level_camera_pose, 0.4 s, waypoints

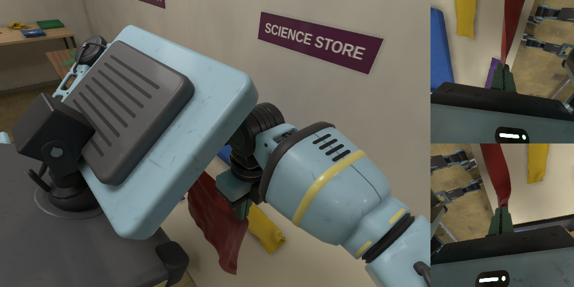R 65 418 307, 0 100 0, 79 0 61, 2. L -63 419 474, 0 100 0, -80 0 -60, 2. Base. Camera 714, 1 62 79, 100 -2 0
R516604327500600500579500561002 L484605369500600500420500440002 B500500500

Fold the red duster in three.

R517604326500600500579500561003 L484605369500600500420500440003
